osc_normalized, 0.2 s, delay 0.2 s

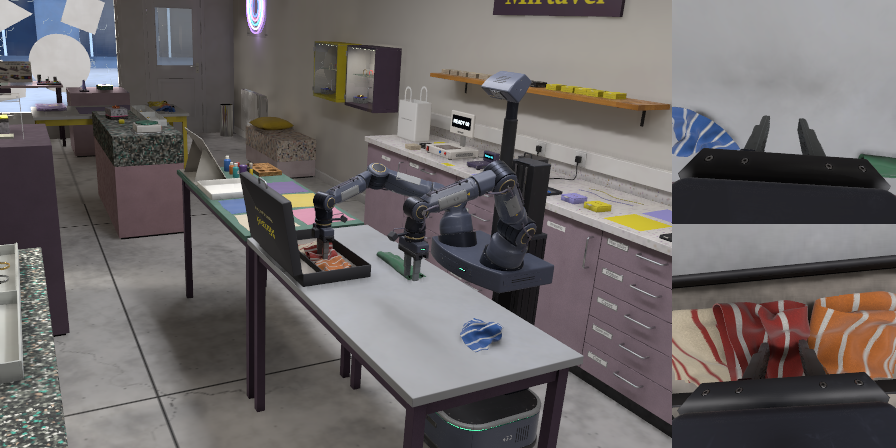R 633 -264 871, 0 0 -100, -1 100 0, 42. L 578 304 992, 0 0 -100, 0 -100 0, 40. Base. Camera 1677 1952 1774, -42 -85 -30, -90 43 4

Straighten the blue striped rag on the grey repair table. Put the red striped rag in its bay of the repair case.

[-0.008, -0.001, 0.131, 0.000, 0.000, 0.000, 0.23, 0.001, -0.002, 0.000, 0.000, 0.000, 0.000, 0.27, 0.000, 0.000, 0.000]
